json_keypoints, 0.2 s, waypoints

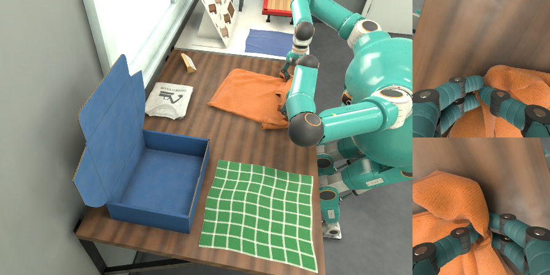R 358 -123 31, 1 0 -100, -92 39 -1, 0, tips 0 -7 142, 12 8 145, -12 9 145. L 355 125 33, 2 0 -100, 92 40 1, 0, tips 0 5 142, 12 -5 144, -12 -7 144. Base. Camera 514 1051 825, 13 -68 -72, -98 -20 1
{"right": {"points": [357.0, -123.1, 151.4, 367.4, -127.4, 31.6, 349.1, -119.5, 31.3], "thumb": [0.0, -7.1, 142.4], "index": [11.5, 8.3, 144.8], "middle": [-11.5, 8.7, 144.6]}, "left": {"points": [353.3, 124.9, 153.3, 364.4, 128.5, 33.4, 346.1, 120.5, 33.1], "thumb": [0.0, 5.4, 142.2], "index": [11.5, -5.2, 143.9], "middle": [-11.5, -6.5, 144.3]}, "base": [0.0, 0.0, 0.000]}

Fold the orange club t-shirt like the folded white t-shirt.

{"right": {"points": [363.2, -122.9, 159.4, 376.7, -126.5, 39.8, 358.4, -118.6, 39.1], "thumb": [0.0, 17.7, 126.5], "index": [11.5, -12.4, 133.8], "middle": [-11.5, -12.4, 133.5]}, "left": {"points": [358.6, 124.9, 163.1, 374.0, 128.3, 43.7, 355.7, 120.3, 42.8], "thumb": [0.0, -18.9, 126.4], "index": [11.5, 13.2, 133.6], "middle": [-11.5, 13.1, 133.6]}, "base": [0.1, 0.1, 0.000]}
